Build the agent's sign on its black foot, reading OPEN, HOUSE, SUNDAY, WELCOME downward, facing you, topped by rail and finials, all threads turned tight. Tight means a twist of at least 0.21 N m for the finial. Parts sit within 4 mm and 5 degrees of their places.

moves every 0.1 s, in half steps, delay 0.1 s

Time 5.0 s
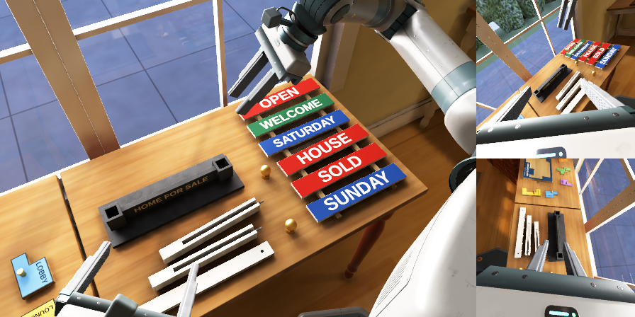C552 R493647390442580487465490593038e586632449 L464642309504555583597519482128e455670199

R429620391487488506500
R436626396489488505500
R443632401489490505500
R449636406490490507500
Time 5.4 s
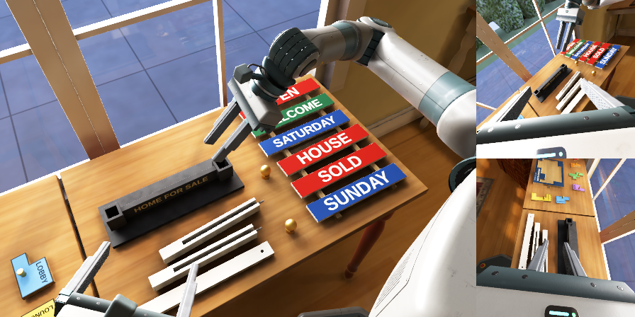C552 R481666373441578479459495591038e574648443 L464642309504555583597519482128e455670199

R455642412490490507500
R461646417492492506500
R468652423492492506500e494616446
R474656428493494507500e504612446
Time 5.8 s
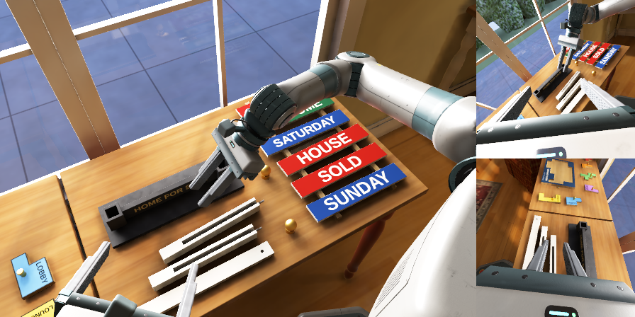C552 R473688359441575472455498589038e570667435 L464642309504555583597519482128e455670199

R478656434493494507500e515610445
R486652442495494506500e523606445
R491632452495494506500e523586452
R496604466
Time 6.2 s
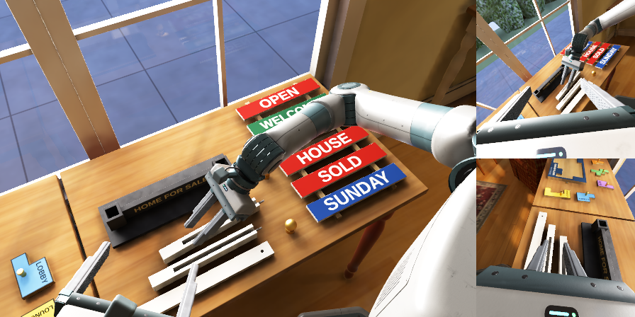C552 R469713349440572467452500588038e572683426 L464642309504555583597519482128e455670199

R499566478
hold
hold
hold
